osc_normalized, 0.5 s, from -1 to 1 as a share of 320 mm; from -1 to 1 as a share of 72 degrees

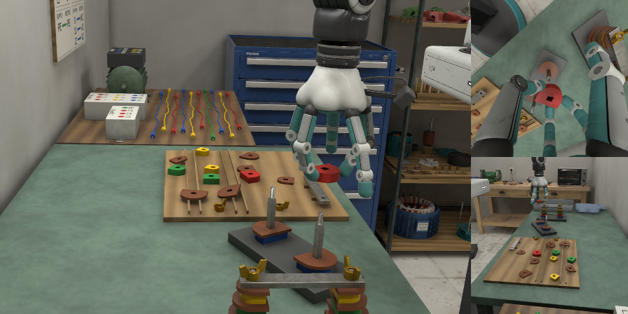R 460 298 187, 1 2 -100, 100 1 1, 38, tips 0 -25 146, 89 -29 145, 17 24 146, -15 22 146, -99 -33 140. Base. Camera 671 1071 451, -9 -95 -31, -100 9 4

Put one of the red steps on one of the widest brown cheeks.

[-0.002, 0.001, -0.129, 0.000, 0.000, 0.000, 0.71, 0.000, 0.000, 0.000, 0.000, 0.000, 0.000, 0.000, 0.000, 0.000, 0.000, 0.000, 0.000, 0.000, 0.000, 0.000, 0.000, 0.000, 0.000]
